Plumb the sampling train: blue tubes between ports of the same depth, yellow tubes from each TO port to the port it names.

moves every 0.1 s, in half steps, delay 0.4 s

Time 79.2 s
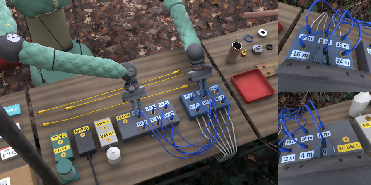C558 R508809410526565429406500465019e373728447 L590810441526564428406500465013e542780604

hold
hold
R498494504 L497494502
R496484509 L495484508
R489470516 L492470517
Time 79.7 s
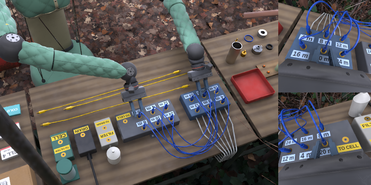C558 R508809410526565429406500465027e373728447 L590809441526564428406500466027e542780604

R478456525501498502500e497480499 L487456529503502498500
R460448527505492508500 L482448535508508495500
R436446521509486518500 L476444534518516491500
R406452509515478528497 L474450530529524486497
R383462497522472538500e415454473 L473458524541530482500
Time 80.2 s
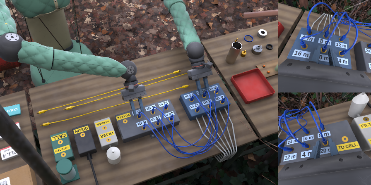C558 R507806413526565429406500465027e371724446 L589806444526564428406500466027e543778607

R367470491524468546500e410456476 L473466521546536479500
R361472488525464548500e409464479 L475470520549538477500
R362480487526462550500e417476484 L476478522549540477500
R365486487526462550500e429482488 L475484520551540475500
R370498489527462551500 L474498519551540475500
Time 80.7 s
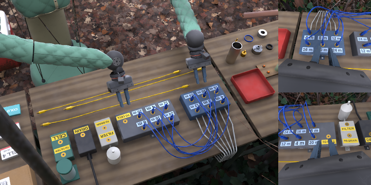C558 R485794415521578442416484448024e349708439 L583794451522578441402518487024e546767606

R378508489527462551500 L475506516551540475500
R381518487527462551500 L476514515552540474500
R383518486527462551500 L478514514552540474500
R380516485527462551500 L475514513552540474500
R381516487526462552500e496508498 L475512513551540475500
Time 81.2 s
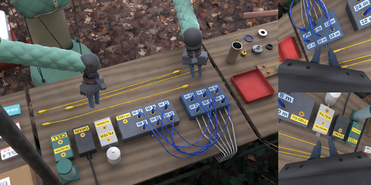C558 R450791412498594465451468419024e328702436 L577791457525593472413534535024e546757596

R384518488525462551500e499508498 L478516514549538477500
R390524486525464548500e505514497 L480522513547538478500
R406536485521470541500 L483534511541532479500
R420554489517474534500 L483550506533526482500
R441564492511482526500 L487562506525518487500
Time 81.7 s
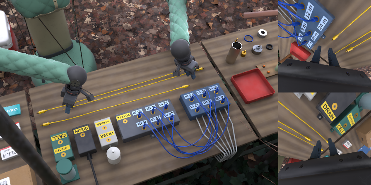C558 R420796408464591480497477403024e320701435 L571796460542591504441524578024e544752584

R457568496509488518500 L490566504516514492500
R473556498506492513500 L492554503511510495500
R483538499504494507500 L493536504507506496500
R488520500 L495518503503502498500
hold
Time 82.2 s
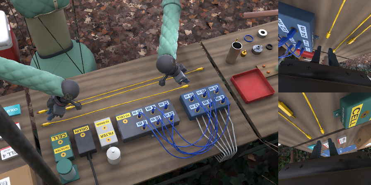C558 R399809405441579483524496403024e320708434 L568809462559579519465503594024e542754578

R496500500500500500500
hold
hold
R493502500 L501502502
R488506500 L507506503
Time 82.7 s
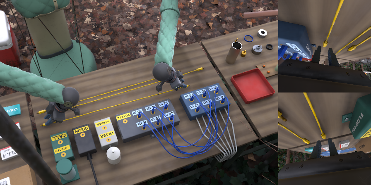C558 R396817405438577483527500404024e321711433 L567817462561577520468500595024e541756577

R485516498 L510514505
R485522498 L510520505
R488524500 L508522505
R494520501 L501518502
R497514499 L498512501
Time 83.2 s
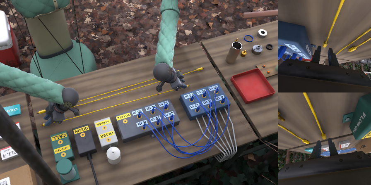C558 R395818404438577483527500404024e320712433 L568818462561577520468500595024e541757577

R497506499 L498506501
R498502501
hold
R498502501500500500500
R498502501500500500476 L498502501500500500476
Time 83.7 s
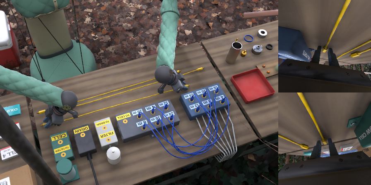C558 R393824404438577483527500404024e320715432 L570824463561577520468500595024e541758577

hold
hold
hold
hold
hold
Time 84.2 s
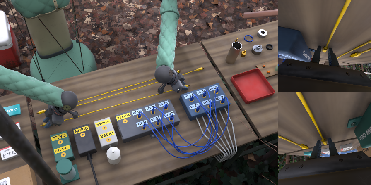C558 R393824404438576482527500404024e320715432 L570824463561577520468500595014e541758577

R498494501e514504500 L497494499
R498482501 L494482499
R501460502498502497500 L491460496497498502500
R502438499496506493500 L484436493493494504500
R506416491493512485500 L476412484485488507500
R510398482487518475500 L470396471476480510500
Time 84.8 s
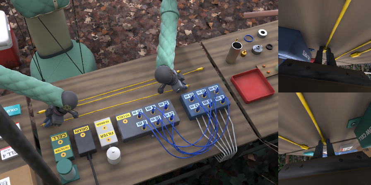C558 R393823404438576482527500404013e320714433 L570823463561577520468500595013e541758577

R511388472482526464500e449458508 L467386459466470517500
R513382464478532457500e443460510 L463380448456464520500
R516386454478536453500e438470510 L464384442451460523500
R519402451477538451500e450484507 L467400440449460525500
R523422446474538450500 L473422434449460525500
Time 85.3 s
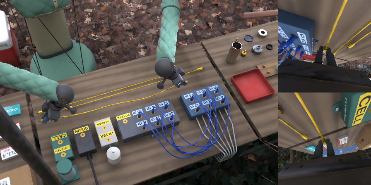C558 R396804401447583482517490402013e309702434 L565804458554583516458510590013e541752576

R526436439473538449500 L477438429448460523500
R525452435473538449500 L481452427447458524500
R527460434473538449500 L483458428447460524500
R530464434473538449500 L486458429447460524500
R529464433473538449500e491520496 L486460429447460524500
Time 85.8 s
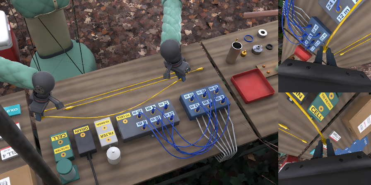C558 R401778388480595475474470408013e292696437 L557778441532594491425531558013e540750571

R529464433474538450500 L481462424448460526500
R527468434476534454500 L476468423453462522500e470540455
R528482435479530459500 L463480417459468518500e462542446
R529494437482526467500 L441492409465474515500
R533508439484520475500 L423504402471478511500
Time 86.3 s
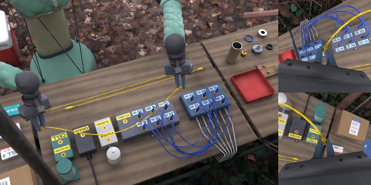C558 R409768370511588454431474433013e284699438 L553768421521587456404528509013e537757567

R534516441487514480500 L413512399478482509500
R533522444488514481500e558540483 L405520397481484507500
R530524450489514483500e559538485 L402520403481486507500
R526526470492510486500e553538486 L398522422485488507500
R520528490493508488500e540536489 L393526446489492505500
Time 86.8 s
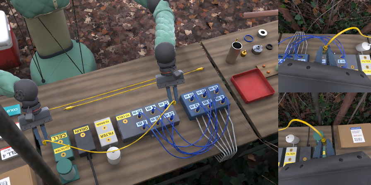C558 R417766352524574437411490455013e288706435 L539766397523573436403511477013e526765551

R506532517 L384530473492494503500
R499536543498502497500 L377536499494496501500
R492540559 L376540516
R490548563 L380546523
R491556557500500500500e500532496 L394556523
